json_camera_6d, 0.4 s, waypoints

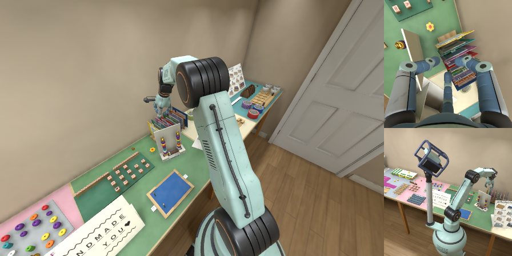R -191 -88 781, -30 60 75, 7 -76 64, 33, tips 0 -27 146, 21 12 146, -20 12 146. Base. Camera 741, 0 -74 -67
{"arm": {"position": [-0.191, -0.088, 0.781], "rotation": [-0.951, -0.247, -0.184, 0.074, -0.764, 0.641], "gripper": 0.033, "thumb": [0.000, -0.027, 0.146], "index": [0.021, 0.012, 0.146], "middle": [-0.020, 0.012, 0.146]}, "base": [0.000, 0.000, 0.000]}

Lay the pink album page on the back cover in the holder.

{"arm": {"position": [-0.162, -0.059, 0.863], "rotation": [-0.801, -0.572, 0.175, 0.513, -0.507, 0.693], "gripper": 0.037, "thumb": [0.000, -0.027, 0.146], "index": [0.023, 0.013, 0.147], "middle": [-0.023, 0.013, 0.147]}, "base": [0.000, 0.000, 0.000]}
